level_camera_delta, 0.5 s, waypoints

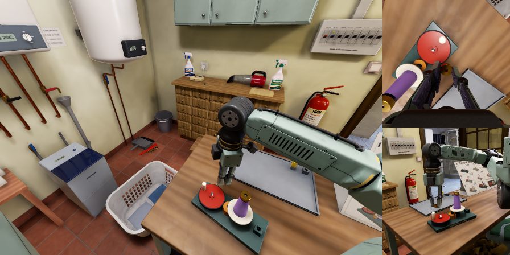R 109 416 314, 0 100 1, -9 -1 100, 25. Base. Camera 1354, 0 57 83, 100 0 0

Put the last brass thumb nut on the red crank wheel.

R466511465499464501495 B499500500
